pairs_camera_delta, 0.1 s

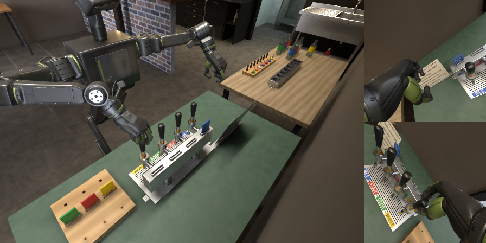R -155 66 677, -3 72 69, 97 19 -16, 23, tips 15 28 125, 24 66 126, 7 65 126, -10 40 66, -21 39 60. L 147 -192 868, -4 73 68, -74 -48 47, 17, tips 17 -24 106, 17 -70 108, 6 -43 74, -10 -40 66, -21 -40 59. Base. Camera 1590, 3 -73 -69

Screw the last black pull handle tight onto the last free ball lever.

R: position x=-1 y=+1 z=+0 rotation rx=-0.2 ry=+5.4 rz=+5.3 grip=-16 thumb thumb_x=+1 thumb_y=+12 thumb_z=-4 index index_x=-1 index_y=-8 index_z=-2 middle middle_x=+0 middle_y=-3 middle_z=-2 ring ring_x=+0 ring_y=+0 ring_z=-3 little little_x=+1 little_y=+0 little_z=-3 | L: position x=+0 y=+0 z=+0 grip=+1 thumb thumb_x=+0 thumb_y=+1 thumb_z=+0 index index_x=-1 index_y=+0 index_z=-1 middle middle_x=+0 middle_y=+0 middle_z=+0 ring ring_x=+0 ring_y=+0 ring_z=+0 little little_x=+0 little_y=+0 little_z=+0 | base forward=+0 left=+0 turn_left=+0.0
